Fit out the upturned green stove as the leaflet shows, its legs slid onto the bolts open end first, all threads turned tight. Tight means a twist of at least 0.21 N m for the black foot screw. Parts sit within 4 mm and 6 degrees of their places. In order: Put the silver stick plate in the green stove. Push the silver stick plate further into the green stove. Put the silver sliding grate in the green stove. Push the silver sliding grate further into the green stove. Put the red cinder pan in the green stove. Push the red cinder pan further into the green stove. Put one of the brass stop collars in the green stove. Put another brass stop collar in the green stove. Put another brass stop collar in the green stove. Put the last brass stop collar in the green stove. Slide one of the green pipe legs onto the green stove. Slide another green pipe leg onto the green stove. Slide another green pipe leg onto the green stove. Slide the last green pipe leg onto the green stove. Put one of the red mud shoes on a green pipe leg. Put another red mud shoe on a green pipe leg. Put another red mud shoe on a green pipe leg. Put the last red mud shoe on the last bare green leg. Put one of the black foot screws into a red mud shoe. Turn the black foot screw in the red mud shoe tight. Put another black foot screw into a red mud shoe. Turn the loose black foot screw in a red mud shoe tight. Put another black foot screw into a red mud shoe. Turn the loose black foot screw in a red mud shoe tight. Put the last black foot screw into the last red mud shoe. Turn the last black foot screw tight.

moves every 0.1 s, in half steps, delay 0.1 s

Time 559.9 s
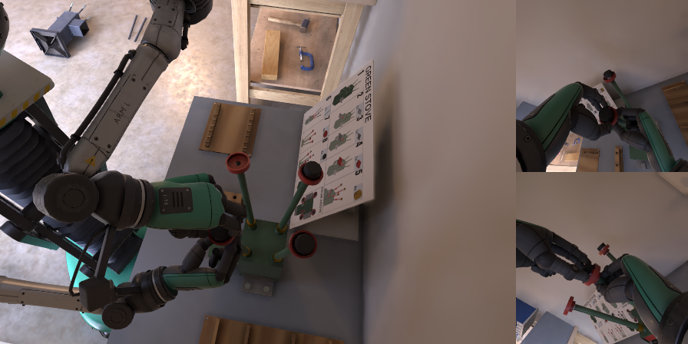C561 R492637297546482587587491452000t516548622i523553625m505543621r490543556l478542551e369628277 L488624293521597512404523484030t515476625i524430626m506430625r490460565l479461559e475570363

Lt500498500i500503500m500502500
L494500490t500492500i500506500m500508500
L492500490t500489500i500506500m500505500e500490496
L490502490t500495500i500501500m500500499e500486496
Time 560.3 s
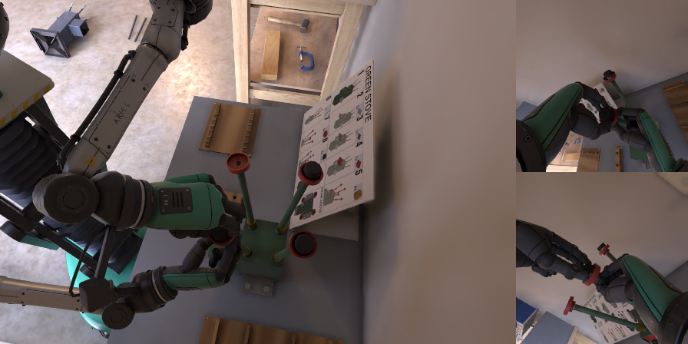C561 R492637297546482587587491452000t516548622i523553625m505543621r490543556l478542551e369628277 L488624293521597512404523484023t515471625i524432626m507433626r490460566l479461559e475569363

L488502488502504500500t500496498i499506498m500505498e500488496
L488502488502508502500t502480492i498515495m499515494r500500498l500500498e502492504
L488502490502514502500t504466484i497524491m499523490r500500497e504492510
L488500490506532504500t505461480i496527490m499525488l501500497e511484530
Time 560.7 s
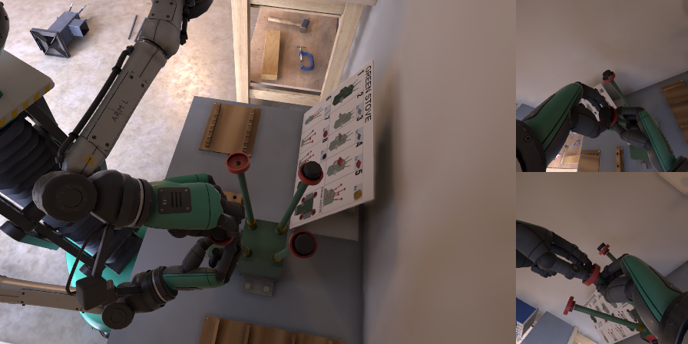C561 R492637298546482587587491452000t516548622i523553625m505543621r490543556l478542551e369628277 L488625293522597511403523489020t516468624i525432626m506433626r490460564l479461558e475566364

L488500492510554506500r500500497e515478548
R487512458t505533478 L490500490512566508500r500500497l501499498
L492500490512570510500l500500498
L492500488512572510500t500462480r500500497l500500498
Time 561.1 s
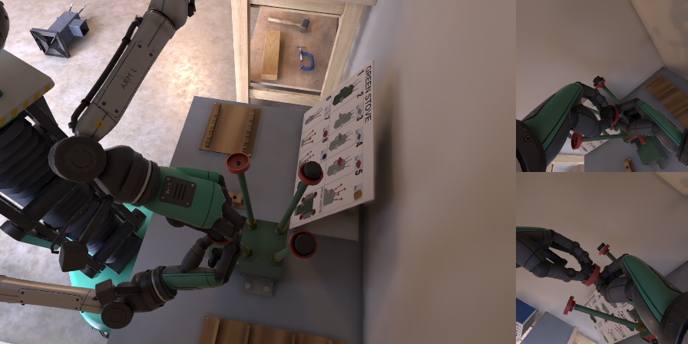C561 R492637298547482587587490451000t516548622i523553625m505543621r490543556l478542551e369628277 L488624295521597510409516538019t523468624i525432626m509434625r490460561l479460555e478562376

L490500488510570510500
L488500486506550506500t494461480m496521490r500499497l500499498
hold
L486500484502508502500t490462480r500499498l500499498
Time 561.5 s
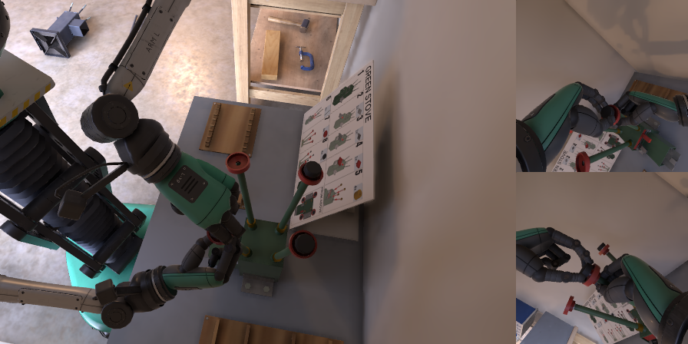C561 R492637298547482587587490451000t516547622i523553625m505543621r490543556l478542551e369628277 L488624295521597508422512561017t526467623i523432626m505437625r490459558l479460553e479560386

hold
L488500488t490463480i498528489r500499499l500499499
Lt491467484i498524491m501516491
L490500488t495486495i498510497m501507497
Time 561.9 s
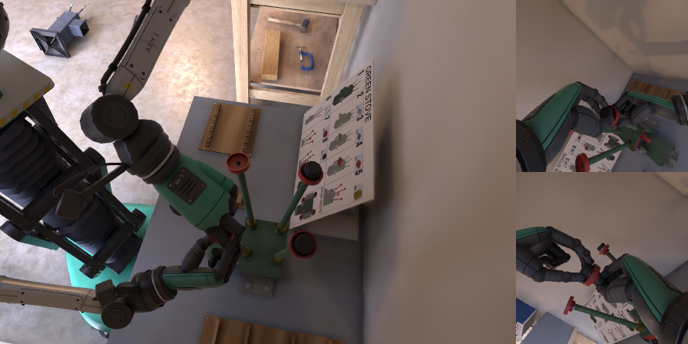C561 R492637298546482587587490451000t516547622i523553625m505543621r490543556l478542551e369628277 L488624294521597508422512562017t523467623i526433626m503437625r490458557l478459551e479560386

L492500486t501501500i498499500m501500500r500501500l500501501
L494500486t501502500i499499500m501499500
L496500484500500502500t500502500i499498500m501498500
L496500484t499502500i499498500m500497500
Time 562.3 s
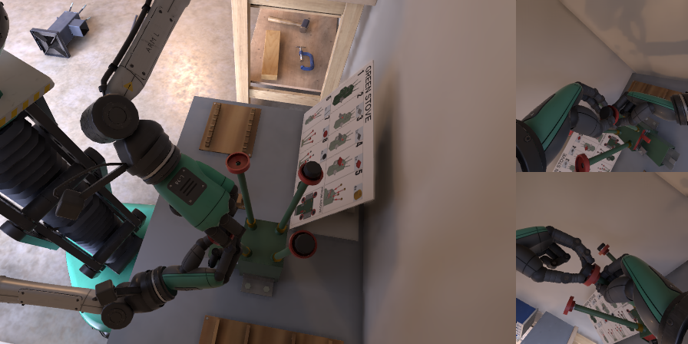C561 R492637297546482587587490452000t516548622i523553625m505543621r490543556l478542551e369628277 L488624294520598508422511562022t525470624i523430626m504434625r490459557l478460552e479561385

L498500486t499504500i499496500m500496500r500500501
L498498488t495508501i500497500m501494500r500500504l501501503
L498498488t493506501i501500500m502496500r500501504l501501504
Lt493504501i501502500r500500506l500501503
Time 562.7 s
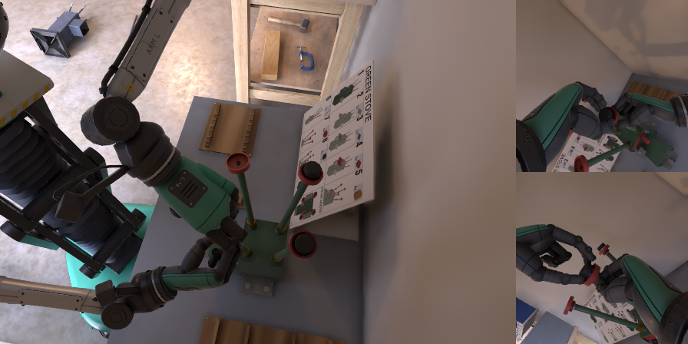C561 R492637297546482587587490452000t516548622i523553625m505543621r490543556l478542551e369628277 L488624293520598508422511562033t521476624i523427626m505429625r490460560l479461555e479561385

Lt495501500l500500502
Lm501500500r500499503l500500502
Lr500500502
Lt499500500i500501499r500500502l500500502
hold
L498500492l501500502
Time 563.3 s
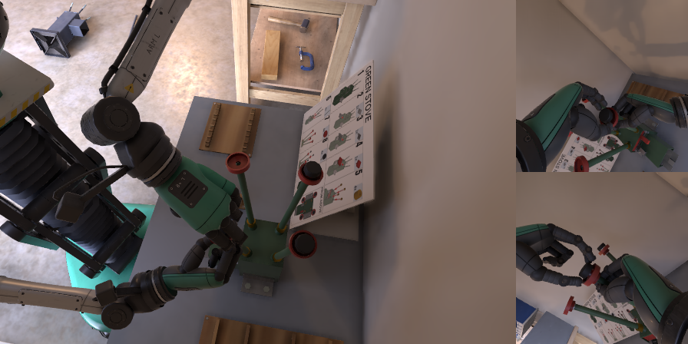C561 R492637297546482587587490452000t516548622i523553625m505543621r490543556l478542551e369628277 L488624293520598508422511562032t515477624i524430625m506429625r490460566l478461558e479561385

hold
hold
hold
L496500490494454494500t500498499m500501499
L494500488488408490500t500493499i500502500m500503499r500500499l500500499
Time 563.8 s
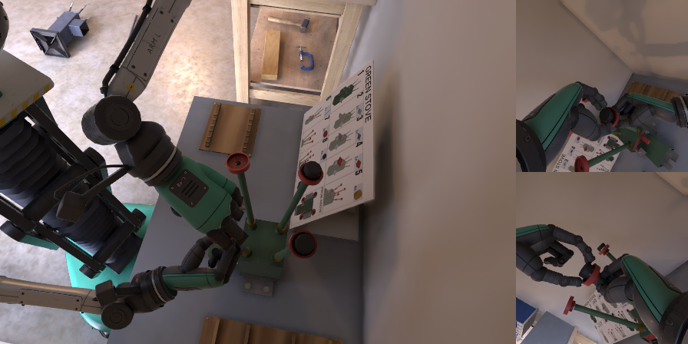C561 R492637297546482587587490452000t516548622i523553625m505543621r490543556l478542551e369628277 L489624294520598508420512558032t515477624i524430625m506429625r490460566l479461560e479562382

L492500486484392488500t500497500i500501500m500501500r499500500e481532393
L492502486486398486500t500492499i500503500m500504500r500500498l500500498e475520401
L494502488494436490500t500503501i500499501m500499501r500500501l500500501e480512435
L494500490500476496500t500504500i500499500r500500501l500500501e491502474
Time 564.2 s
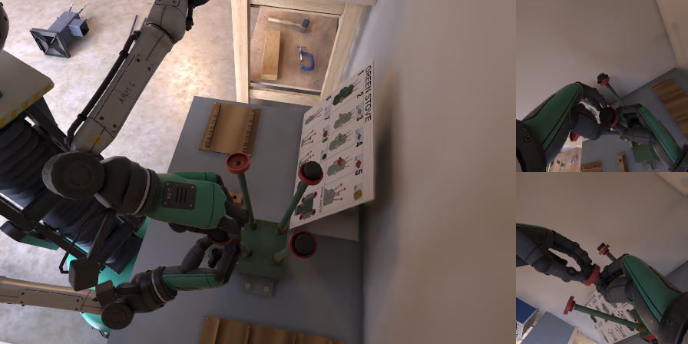C561 R492637297546482587587491452000t516548622i523553625m505543621r490543556l478542551e369628277 L488624293521597511404522486025t515472624i524431625m506432625r490460565l479461558e475567364

Lt500506501i500499500
Lt500502500
Lt500497500i500503500m500503500
L494500490t500490500i500508500m500509500
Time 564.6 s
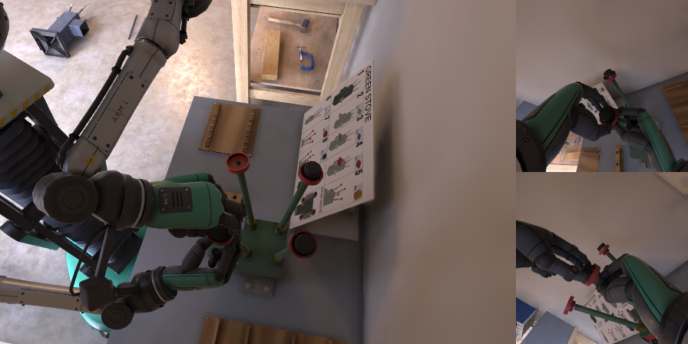C561 R492637297546482587587491452000t516548622i523553625m505543621r490543556l478542551e369628277 L488624293521597512404523484031t515477625i524430625m506430626r490460566l479461560e475567363

L490500492t501495499i500502500m500502499e500490498
L488502490500502500500t502484496i499507498m499507497r500500498l500500498e500482496
L486504490502506500500t503471487i498516494m499514492r500500497e500484498
L486502490502508502500t505463481i497523491m499521490l501500497
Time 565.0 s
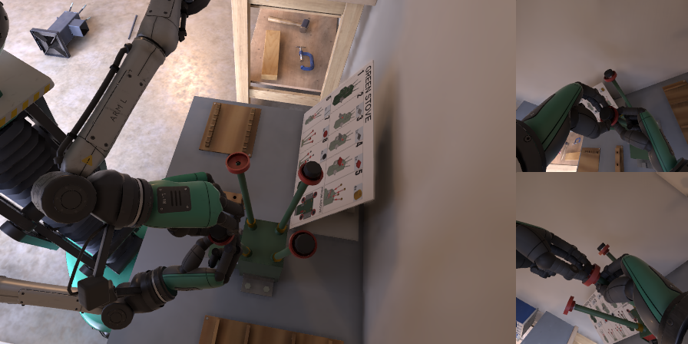C561 R492637297546482587587490452000t516548622i523553625m505543621r490543556l478542551e369628277 L488625293521597512404523484021t515469624i524431626m506433625r490460565l478461559e475564362

L486500490504516502500t504466483i496524491r500500497
L488500490506536504500t504466483i495527490m499523489r500500497l501499497
L490500492510558508500
L490500494512568510500r500500497l500500498
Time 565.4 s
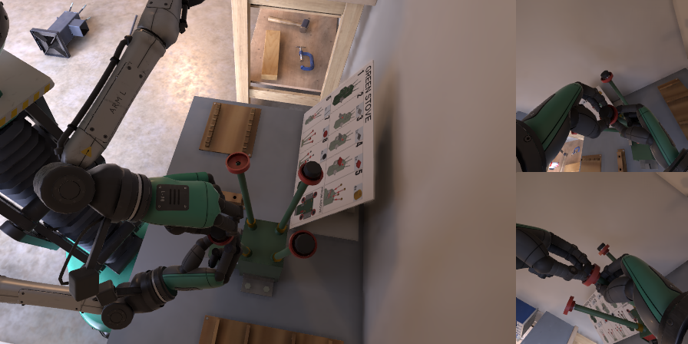C561 R492637297546482587587490452000t516547622i523553625m505543621r490543556l478542551e369628277 L487625294522597510403521510018t518466623i522430625m503435625r490460561l479460555e477561369

L490498496512570510500t501466483m502520490l500500498
L492498494512570508500t497467483i499529490m503519491r500499497l500500498
L492498492512566508500
L488498488506544506500t490467483i500530489m502516492r500499498l500499498
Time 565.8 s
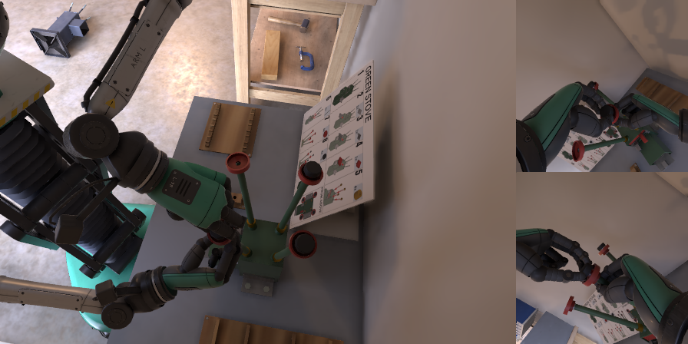C561 R492637298546482587587490452000t516547622i523553625m505543621r490543556l478542551e369628277 L488624295521597509415514552016t527465622i520429626m504439624r490459558l479460553e479558384

L486500484t486467483m501514492r500499498
hold
Lt485468483m500513493r499499499l500499499
Lt484468483r499498499
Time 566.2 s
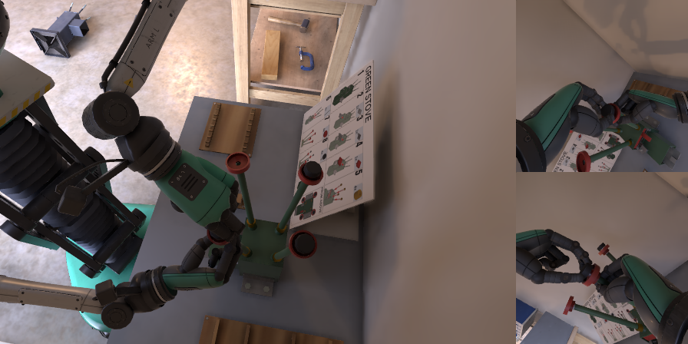C561 R492637298547482587587491451000t516547622i523553625m505543621r490543556l478542551e369628277 L488624296521597508422512561015t526465623i520429626m505439624r490458556l478459551e479558386

Lt491474488i501525492m500510495r500499500
Lt497491497i501508498m501504498
L483502480502504502500t514505502i499499500m500496502r501501500l500501501
L485502478t514508503i499498500m500493503r500501500
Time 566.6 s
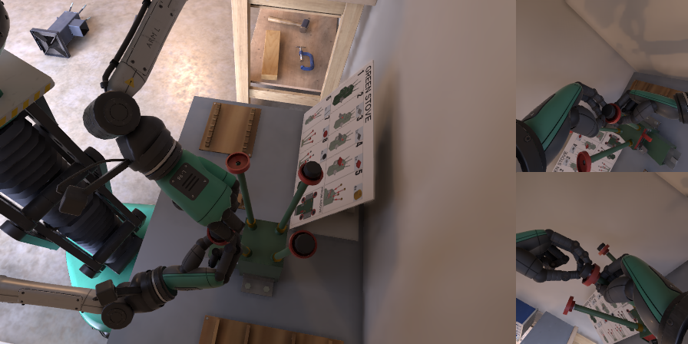C561 R492637297547482587587491451000t516548622i523553625m505543621r490543556l478542551e369628277 L489624296521598508422512561007t510459620i521429626m505445622r490457556l478458551e479558386

L487502476500502502500t513507502i499498500m500493502
L491502476500500500500t508503500i500499500m500493502
L493500476t503507500i500496500m501487502r500501502l501500501
L493500476t497509501i502497500m501483504l501502503
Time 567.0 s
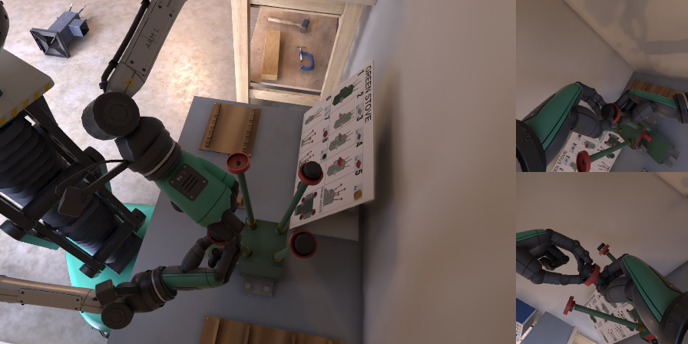C561 R492637297546482587587491452000t516548622i523553625m505543621r490543556l478542551e369627277 L488624296521597509421511560019t524469623i520426626m505443622r490458556l478459552e479558385

Lt493508501i503499500m501482504r500501506l501502505
Lt493504501i503502499m502492501r500501504
Lt495501501i502504500m501501500
Li501505500r500500502l500500502
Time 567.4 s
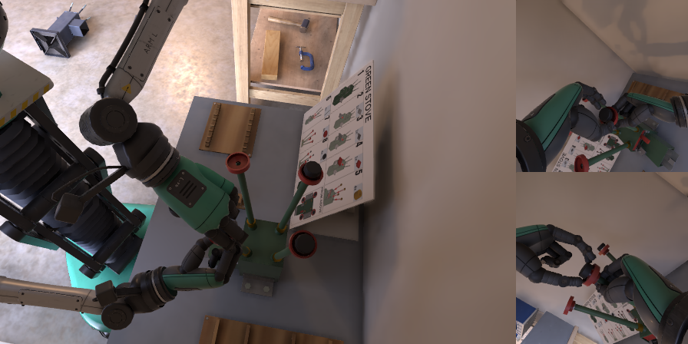C561 R492637297546482587587491452000t516547622i523553625m505543621r490543556l478542551e369627277 L488624293520598508422511561037t518477624i523425625m506425626r490460562l479461556e479558384

Lt498500500m500504500
Lr500500502l500500502
Rt503526485i497483492m499490494 Lr500500502
R489512460t501509496i499494498m500496498 L496496490r500500502l501500502
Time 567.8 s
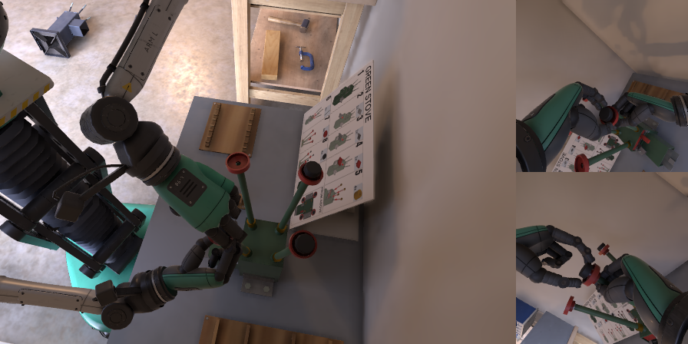C561 R492637297546482587587491452000t516547622i523553625m505543621r490543556l478542551e369627277 L488624294520598508422511561032t516477624i523429626m507429626r490460564l478461558e479558385

R489512462t501500500i502500500m500501500 L494494490r500500502
R491510466t500500499i504500500 L494490490500500500500
R491508468t499499499i501501499m499501499 L494488490
R493506474t499501499i500501500m499499498 L496488492
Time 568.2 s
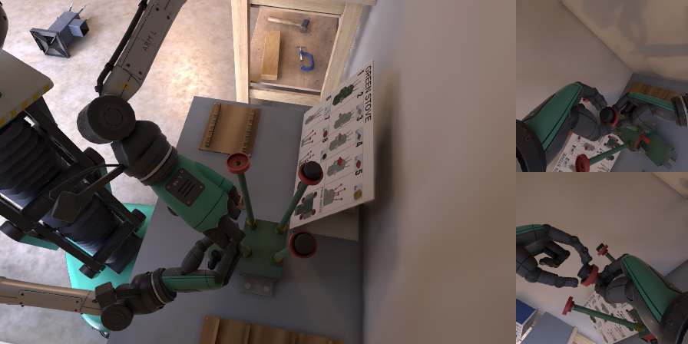C561 R492638296547482586587491451000t517541623i523556626m506551625r490543556l478542551e369627277 L487622293520598508422512561032t515477624i523429626m507429626r490460566l479461560e479558385

R495506482t499498499i500505499m499503497r500499501l500499501 L496488494
R498504486t498489500i500511499m500512498r500499502l501498503 L498488496
R498504490t498481500i500516499m500520498r500498506l501498505 L498490496
R500502496t498480500i501511501m501519499r500499504 L498492496e500492500
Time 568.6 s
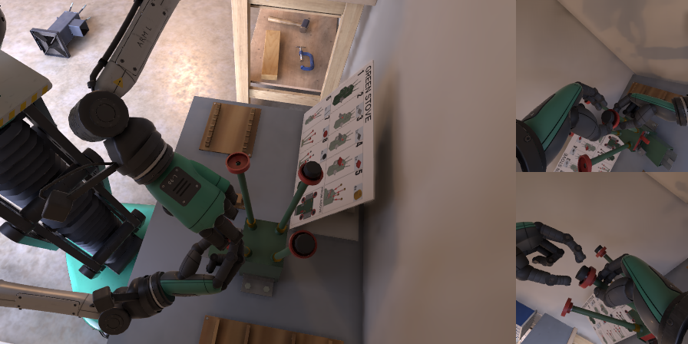C561 R492638294548482586586492450014t516533623i523564625m505560624r490542557l478540553e369628277 L487620292520598508422511561032t515477624i523429626m507429626r490460566l479461560e479557385

Rt499490500m501510501r500499507 L498494498e500492500
Rt500499501m501501502r500499505l500500502 Le500496500
Rt501503501i500499500m500497502r500499503
Rr500500502l500500502
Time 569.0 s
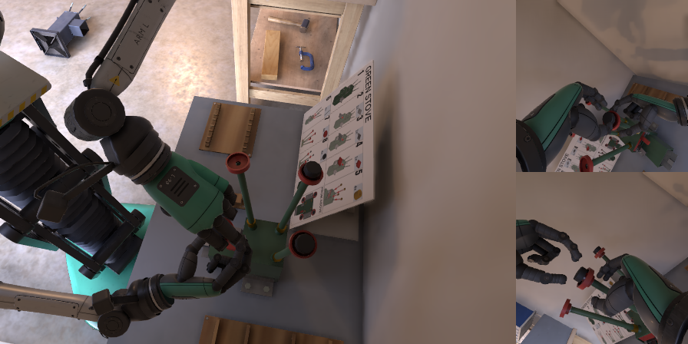C561 R492639294548482586586492450037t514520624i524572626m506573625r490540565l479539557e369627277 L487619292520598508422511561032t515477624i523429626m507429626r490460566l479461560e479556385

Rr500500501
Rl500500502
hold
L500498502
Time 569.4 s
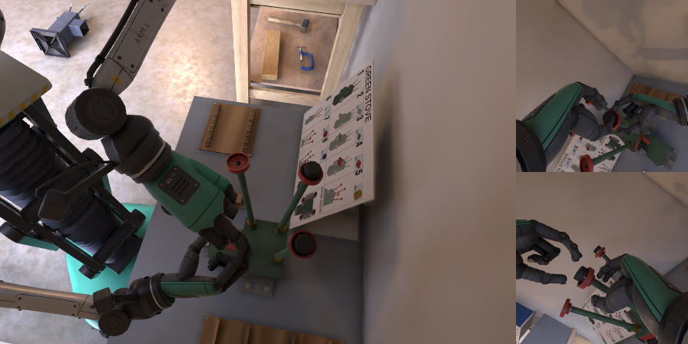C561 R492639294548482586586492450035t515522625i524571626m506572625r490540566l478539559e369627277 L487619292520598508422511561032t515477624i523429626m507429626r490460566l479461560e479556385

L502498506
L502500508
hold
L500500502
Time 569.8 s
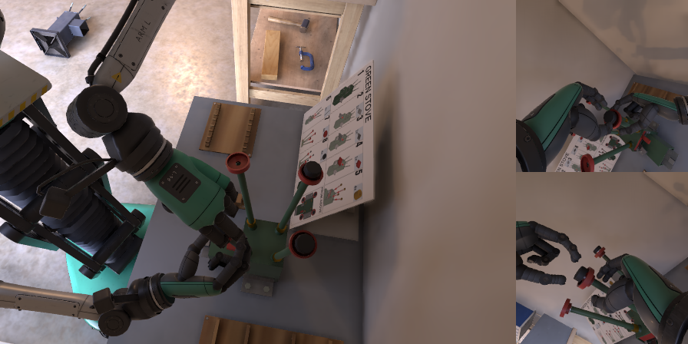C561 R492639294548482586586492450035t515522625i524571626m506572625r490540566l478539559e369627277 L487619293520598508422511561032t515477624i523429626m507429626r490460566l479461560e479556386

hold
hold
hold
R500498502e500506508
Re500508516
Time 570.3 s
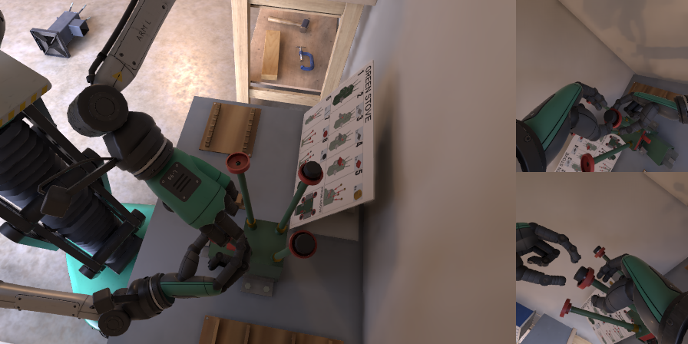C561 R492638294548482586586492450035t515522625i524571626m506572625r490540566l478539559e369628277 L487619293520598508422511561032t515477624i523429626m507429626r490460566l479461560e479556386

R498500498 L500496502t500503500i500498500m500498500
R494500488 L500480510496498502500t500504500i500497500m500496500
R485504474 L505468524492496506500m500497500
R477506467500502502500 L520472567484490516500e491492594
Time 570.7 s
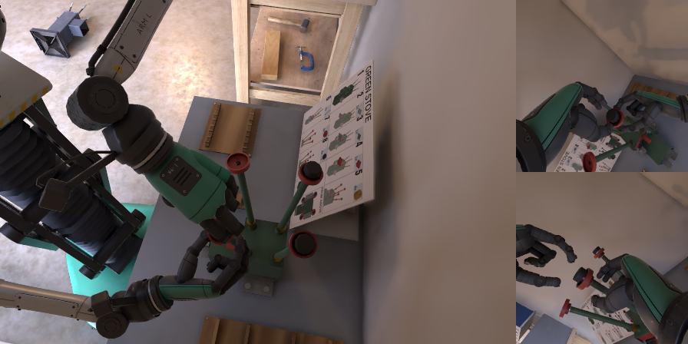C561 R490639291548482586586492450035t515522625i524571626m506572625r490540566l478539559e368628278 L488615297517599504420511559039t515481624i523426626m507426626r490460566l479461560e479555390

R469508467500506504500 L535482609475484527500e474506651
R462504489500518512500 L540488631473478531500
R456496517499532522500 L542490633477474533500
R453492539499540526500 L538500625491464536500
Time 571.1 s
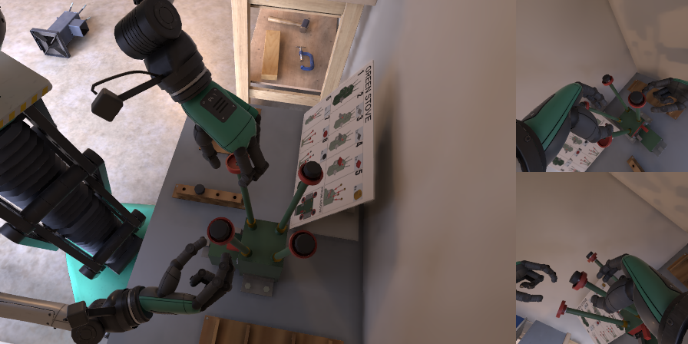C561 R483640289561488579579500439035t515522625i524571626m506572625r490540566l478539559e353631278 L495613320497599488411503545039t515481624i523426626m507426626r490460566l479461560e470558423

R455488549499540526500 L533510611507456538500
R458488557497540524500 L521536593517458534500
R462490567491536518500 L504568576519468525500
R472492579484526508500e468508577 L481596551514488510500
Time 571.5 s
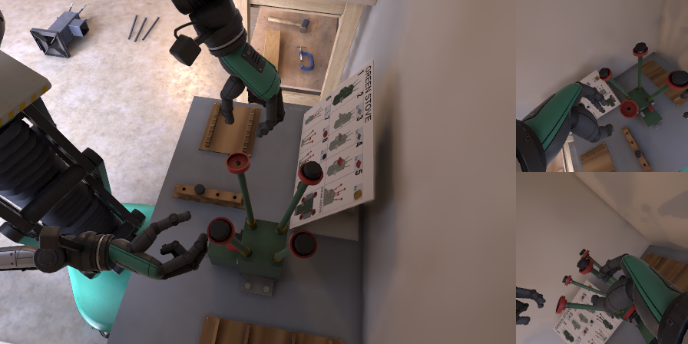C561 R474639302583505555555508417034t515522625i524571626m506572625r490540566l478539559e338633284 L498623343476597492404477515039t515481624i523426626m507426626r490460566l479461560e463560433

R486492582478516497500e488506576 L461610531508504494500e492516510
R522494565478500485500e529506531 L449618519504512488500
R555498544479484479500e573502466 L448616515502512488500
R575500524483478478500e600494423 L448618511502514488500
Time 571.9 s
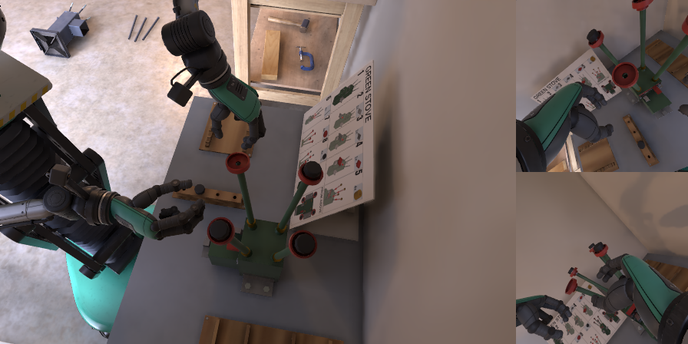C561 R480637316582504557557488419034t515522625i524571626m506571625r490540566l478539559e344634290 L487649348483598497404484523039t515481624i523426626m507426626r490460566l479461560e462564434

R576502510487480482500e604482419 L450618509502514488500
R560504508494486490500 L448620511502514488500
R540502515496492496500 L446618516500512488500
R518500513 L445616520500512488500
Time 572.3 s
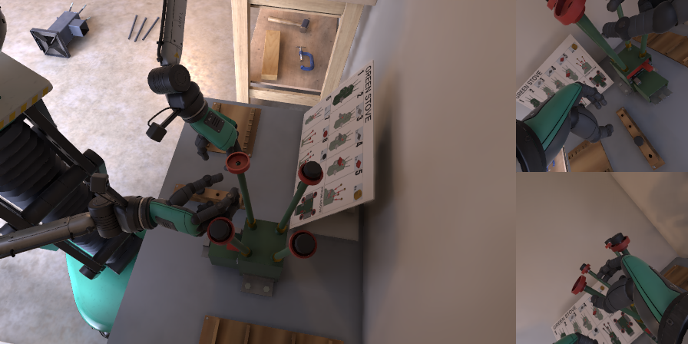C561 R491638318577501563562481424034t515522625i524571626m506572625r490540566l478539559e361631279 L478672350490599499405491531039t515481624i523426626m507426626r490460566l479461560e465573429

L447616520500514488500e513560456
R498500500 L448618515500514488500
L452612511500512488500e491580460
L468588507500508492500e485566472
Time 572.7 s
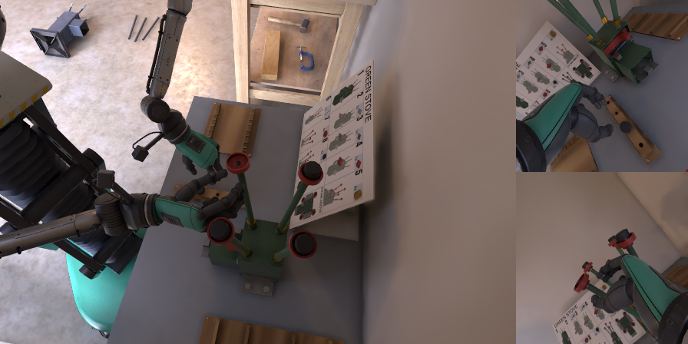C561 R492638318577501564563480425034t515522625i524571626m506572625r490540566l478539559e362631280 L466700354499600500409499541039t515481624i523426626m507426626r490460566l479461560e465588420

L484560504
L496530502500500498500
hold
L500500500
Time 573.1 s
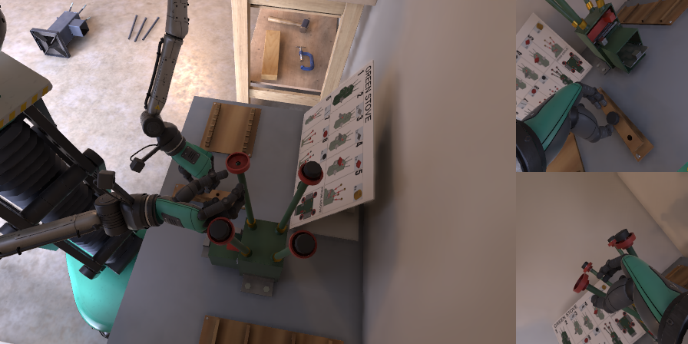C561 R492638319577501564563480425034t515522625i524571626m506572625r490540566l478539559e362631279 L465705354500600500409500542039t515481624i523426626m507426626r490460566l479461560e464594417

hold
R502500500 L500502498
R510500506 L496512498
R518500515 L490524498
R527500521 L492530500502500500500
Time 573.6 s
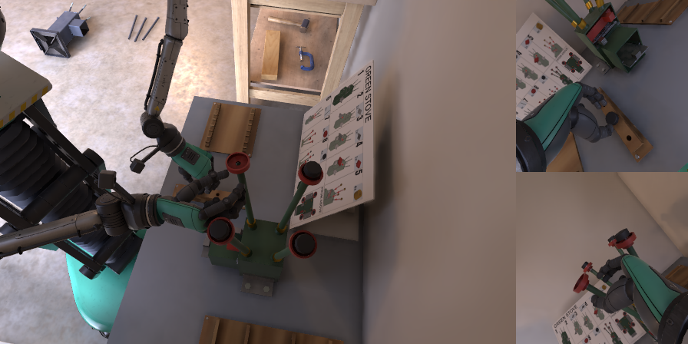C561 R494638320577501564563480425034t515522625i524571626m506572625r490540566l478539559e364630281 L464708354500600500409500542039t515481624i523426626m507426626r490460566l479461560e463596416

R531500523500500502500 L496528500
R527500523 L498516500
R521500517 L500504500
R510498510
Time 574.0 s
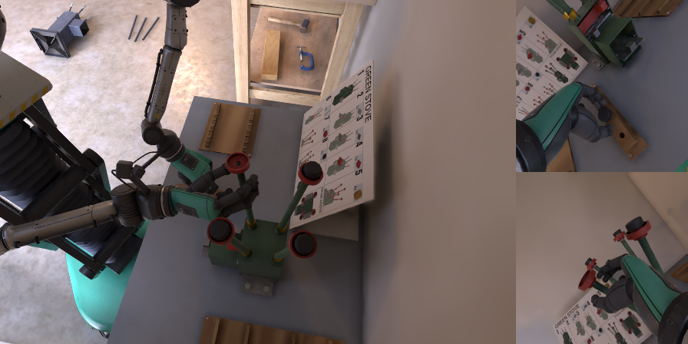C561 R499638324577502564563481425034t515522625i524571626m506572625r490540566l478539559e370629285 L463712354500600500409500542039t515481624i523426626m507426626r490460566l479461560e463598414

hold
R500500500500500500500
hold
hold
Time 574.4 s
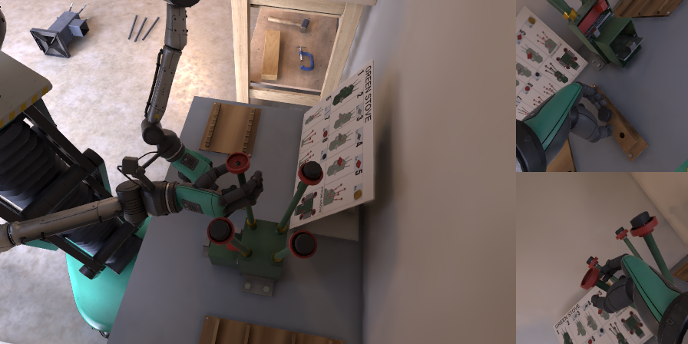C561 R500638325577502564563481425034t515522625i524571626m506572625r490540566l478539559e371629285 L463712354500600501409500542039t515481624i523426626m507426626r490460566l479461560e463598414

Rt500503500i500496500m500497500 Lt500496500i500504500m500503500
Rt500505500i500494500m500495500 Lt500491500i500509500m500509500
Rt500505500i500494500m500495500 Lt500496500i500504500m500504500
Rt500505500i500493500m500495500 Lt501488498i500506499m499506498r500500499l500499498
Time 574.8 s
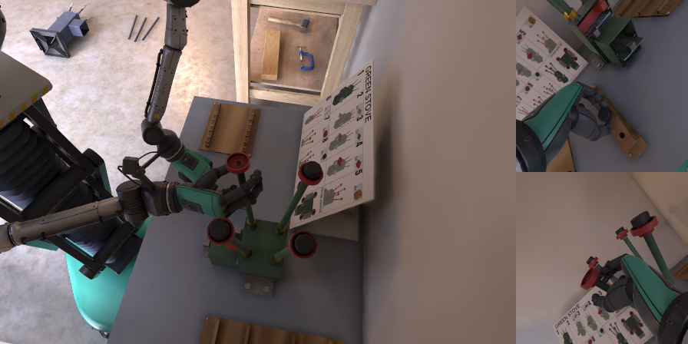C561 R500638325577502564563481425026t515526625i524566626m506567625r490540566l478539559e371629285 L463712354500600501409500542027t515475624i523432626m507432626r490460566l479461560e463598414

Rt500505500i500494500m500495500 Lt502474491i499513496m499512495r500500497l500500497
Rt500505500i500493500m500495500 Lt504461483i498521493m499519492
Rt500505500i500493500m500495500 Lt504461481i497522492m499520491r500500497l501500497
Rt500505500i500493500m500495500 Li496522492m499520491r500500497
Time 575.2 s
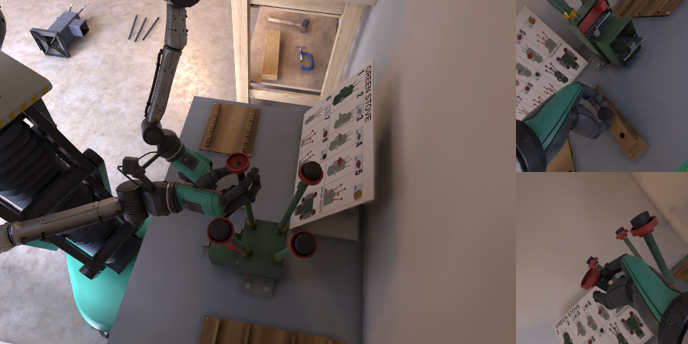C561 R500638325577502564563481425013t515532625i524558626m506561625r490540566l478539559e371629285 L463712354500600501409500542020t516469623i525435625m506434624r491460563l479461557e463598414

Rt500505500i500493500m500495500 Lm500520491l501499497
Rt500505500i500494499m500495500 Lt505462481i497522491r499500497
Rt499505500m500495500 Ll500500498
Rt499505500m500495500 Lr500499497l500500498
